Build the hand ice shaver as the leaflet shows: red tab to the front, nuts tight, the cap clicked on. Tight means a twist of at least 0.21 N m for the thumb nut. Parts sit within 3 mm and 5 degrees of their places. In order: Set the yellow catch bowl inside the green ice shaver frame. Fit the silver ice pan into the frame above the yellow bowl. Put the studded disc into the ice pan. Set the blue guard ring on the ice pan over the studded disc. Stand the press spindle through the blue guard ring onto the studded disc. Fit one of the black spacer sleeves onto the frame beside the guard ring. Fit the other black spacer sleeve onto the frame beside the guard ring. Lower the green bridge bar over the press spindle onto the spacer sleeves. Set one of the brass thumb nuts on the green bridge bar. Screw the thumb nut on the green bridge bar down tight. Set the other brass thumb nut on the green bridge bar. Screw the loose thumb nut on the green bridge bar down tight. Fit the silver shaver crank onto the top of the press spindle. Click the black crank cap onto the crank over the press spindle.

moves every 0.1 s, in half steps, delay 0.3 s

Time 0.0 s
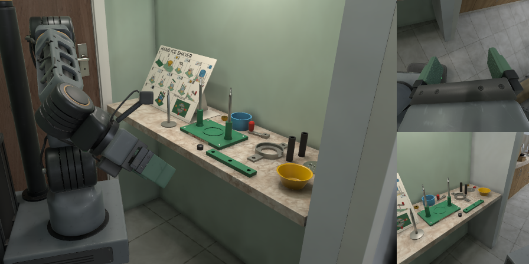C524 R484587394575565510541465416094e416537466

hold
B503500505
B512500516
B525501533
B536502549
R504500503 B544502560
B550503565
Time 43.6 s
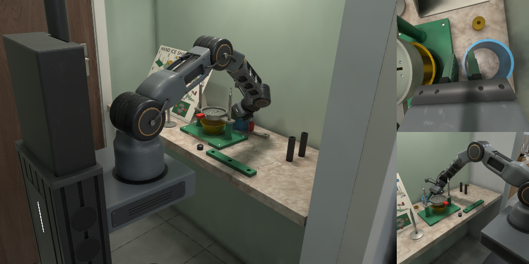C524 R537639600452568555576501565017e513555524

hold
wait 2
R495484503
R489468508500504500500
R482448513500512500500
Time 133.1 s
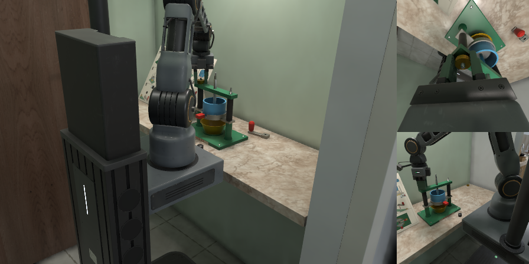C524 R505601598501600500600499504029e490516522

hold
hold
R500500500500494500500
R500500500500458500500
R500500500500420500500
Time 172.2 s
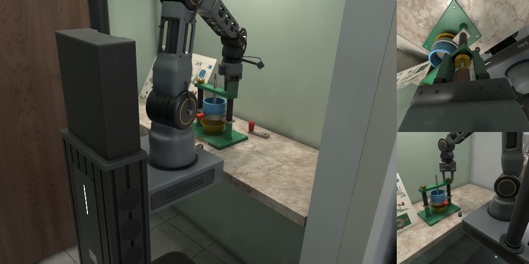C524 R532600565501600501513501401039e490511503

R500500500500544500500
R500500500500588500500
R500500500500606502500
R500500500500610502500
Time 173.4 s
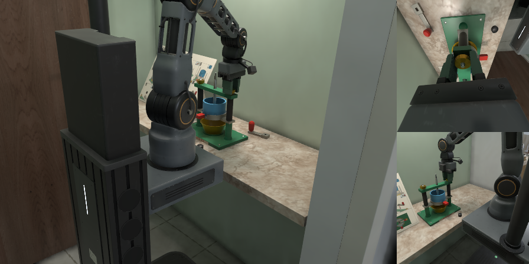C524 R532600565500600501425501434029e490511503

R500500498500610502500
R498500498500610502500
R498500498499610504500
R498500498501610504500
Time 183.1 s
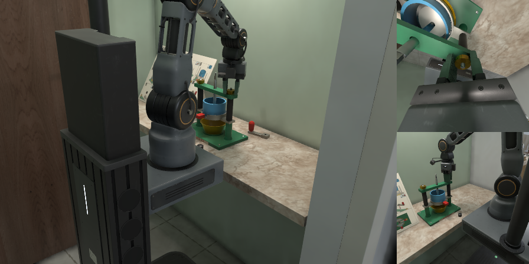C524 R532601565500600501597500477030e490511503

R500500500500500500510
hold
R500500500500502500500
R500500500500494500500
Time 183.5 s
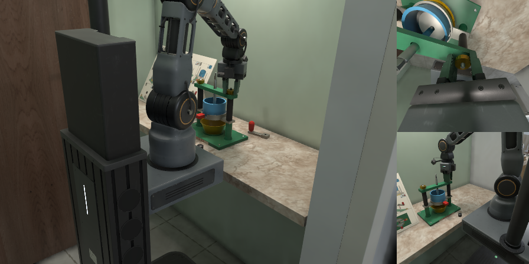C524 R532601565501600501594500466029e490511503

R500498500500456500500
R500498500500416500500
R500498500500398498500
R500500498500394498500
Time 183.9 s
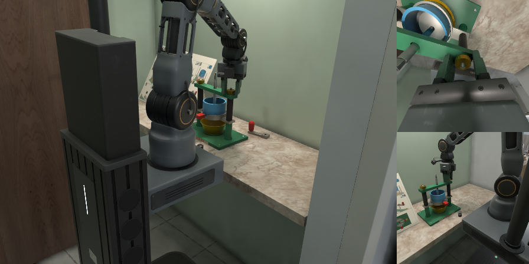C524 R532601565501600501594500466039e490511503

R500500498500394498500
R500498500500400500461
R500498500500438500500
R500500500500478500500
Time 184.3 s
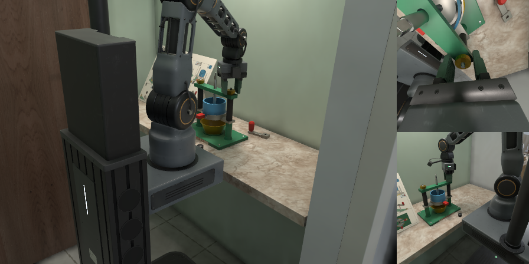C524 R532600565501600501596499526039e490511503

hold
R500500500500502500500
R500500500500514500500
R500500500500526500500
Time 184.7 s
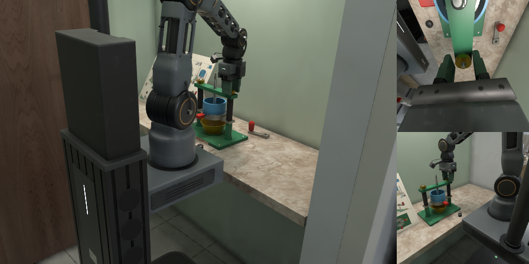C524 R532600565500600501566499575034e490511502

R500500500500530500500
R500500500500530500500
R500500500500520500500
hold
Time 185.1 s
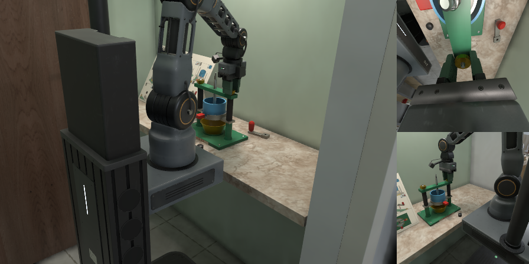C524 R532600565501600501573499569030e490511503

hold
R500500500500512500500
R500500500500526500500
R500500500500530500500
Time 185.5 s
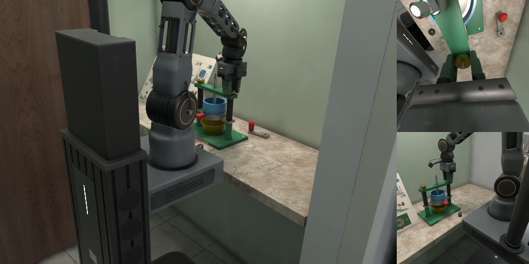C524 R532600565501600501582499558029e490511503

R500500500500530500500
R500500498500520500500
hold
hold
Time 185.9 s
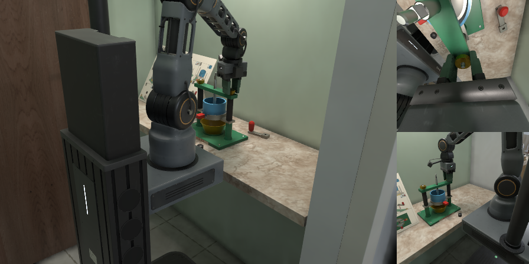C524 R532600565501600501589499546029e490511503

R500500500500502500517
hold
hold
hold
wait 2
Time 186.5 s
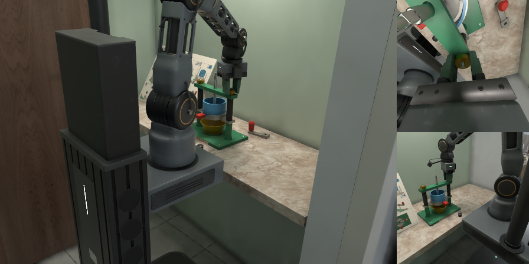C524 R532600565501600501592499539029e490511503

hold
hold
R500496500
R500480500
R502464500
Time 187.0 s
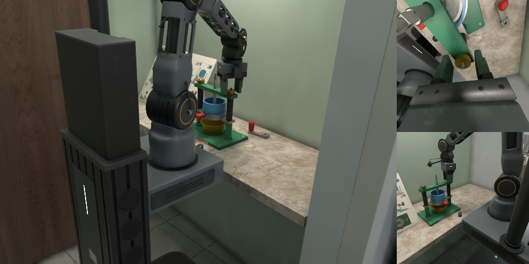C524 R532600565501600501592499538046e490511503

R507450505
R514446512
R520462515500498500500
R526486518500494500508
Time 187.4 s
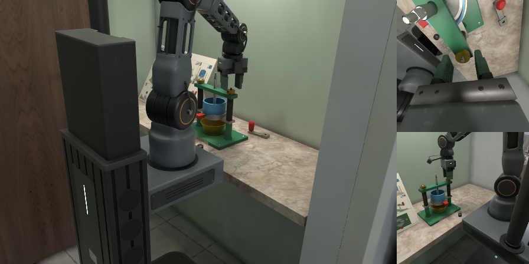C524 R533595566501600501592499538046e489511501

R534510528500490500500
R545526537500484500500
R554546545500476500500
R557564547500472500500
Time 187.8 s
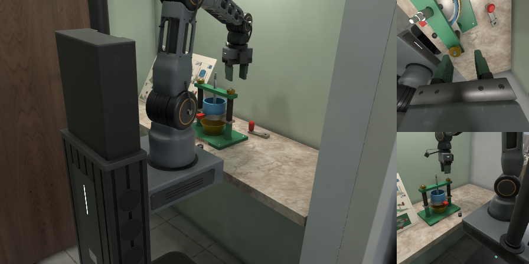C524 R537588569501600501592499540046e490511502

R556578545500470500500
R550586542500470500500
R541592535500470498500
R532596529500470498500
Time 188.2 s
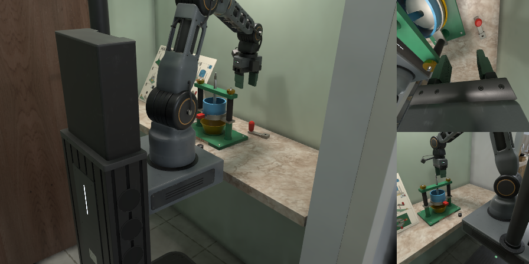C524 R547598578500600501584499554054e500515515

R521590521500474498500
R514582514500480498500
R505562507500488500500
R501542504
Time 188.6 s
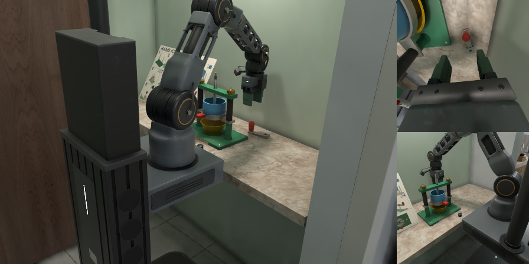C524 R556617586500600500570500572054e511524528

R500522502
hold
hold
hold
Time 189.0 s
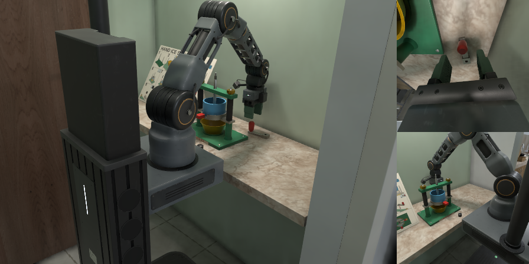C524 R558632588500600500562500578054e516531534

R500518500500498500500
R498536500
R498548500
R498548500
R498538500
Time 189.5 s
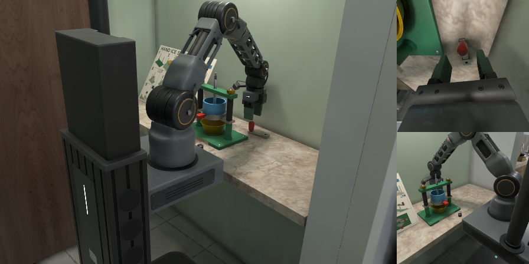C524 R558633588500600500562500578054e517532535

R500526500
R500514500
hold
hold
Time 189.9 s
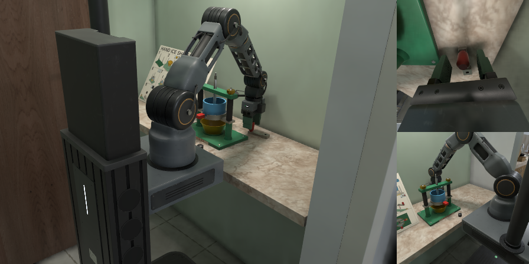C524 R558643588500600500562500579054e519536539

R500500500500500500460
R500500500500500500460
R500500500500500500460
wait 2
R500500500500500500460
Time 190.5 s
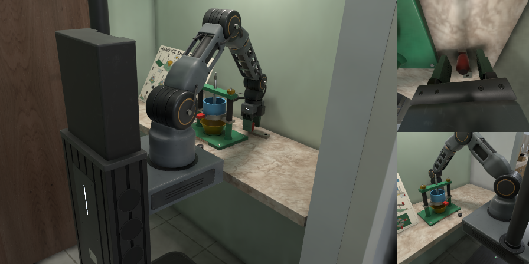C524 R558645588500600500562500579054e520537539

R500500500500500500462
hold
hold
hold
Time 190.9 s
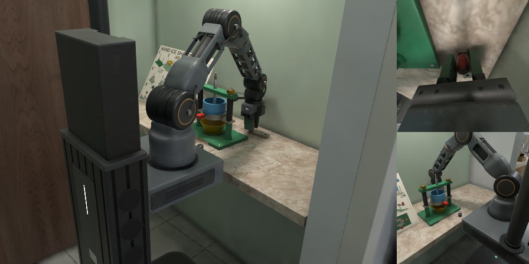C524 R558645588500600500562500579025e520537539

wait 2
R498482498500496500500
R494464497500490500500
R491452495500480498500
R489452494500472500500
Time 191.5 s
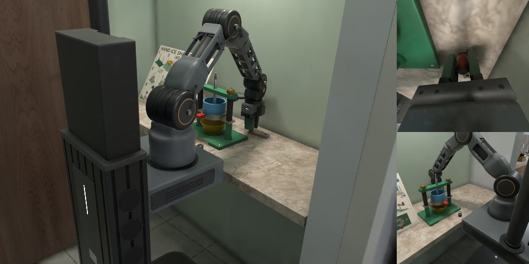C524 R558645588500600500562500579024e520537539

R490456496500466500500
R492462497500464500500
R494468497500464500500
R494470497500464500500
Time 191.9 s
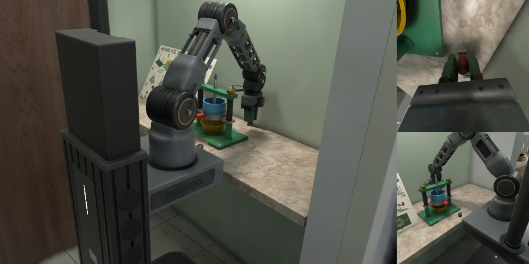C524 R556635587501600500547499588024e516531535

R494472497498464500500
R492472497498464500500
R492472497500462500500
R493472495500462500500
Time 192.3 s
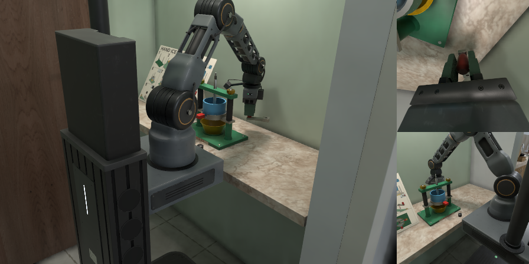C524 R554628586501600500522500598024e514528532

R495472495500464500500
R494472497500464500500
R492472497500464500500
R492472497500464500500
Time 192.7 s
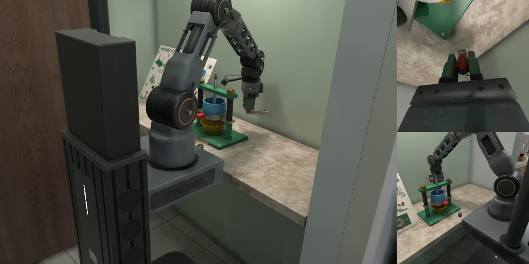C524 R553622585501600500493500600024e511525529

R493472495498464500500
R493472495498464500500
R492472497500464500500
R493472495500464500500
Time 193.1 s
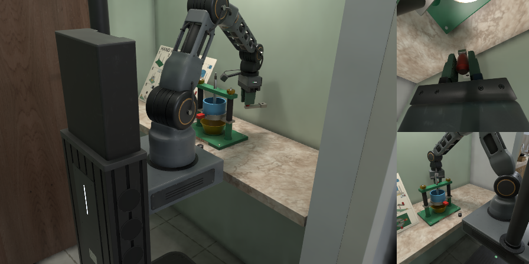C524 R551616585501600500466500594024e508522526

R493472495500464500500
R493472495500464500500
R492472497500464500500
R491474495500464500500
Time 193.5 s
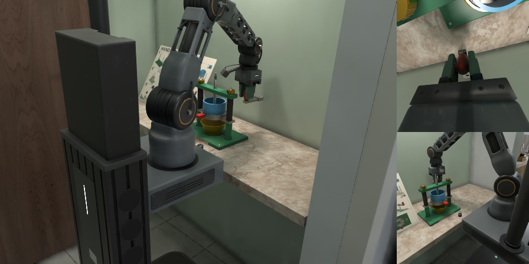C524 R550610584501600500442501581024e506520523

R491472495500464500500
R491472495500462500500
R491472495500462500500
R491474495500464500500
